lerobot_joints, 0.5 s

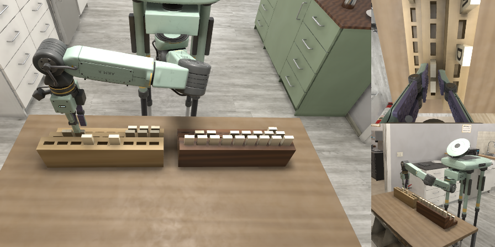R joints -15 112 75 98 65 101 2, 595 -296 131, 0 0 -100, 100 0 0, 18. Torso joints 572. Base. Camera 1135 -19 742, -67 8 -74, 4 100 7
{"j1.pos": -15.4, "j2.pos": 112.5, "j3.pos": 74.9, "j4.pos": 98.3, "j5.pos": 65.2, "j6.pos": 100.5, "j7.pos": 1.5, "grip.pos": 15, "t1.pos": 572.1, "forward.pos": 0.0, "left.pos": 0.0, "turn_left.pos": 0.0}

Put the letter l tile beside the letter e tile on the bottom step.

{"j1.pos": -16.0, "j2.pos": 110.0, "j3.pos": 77.6, "j4.pos": 101.6, "j5.pos": 67.8, "j6.pos": 97.4, "j7.pos": 0.5, "grip.pos": 15, "t1.pos": 572.1, "forward.pos": -0.1, "left.pos": -0.1, "turn_left.pos": 0.0}
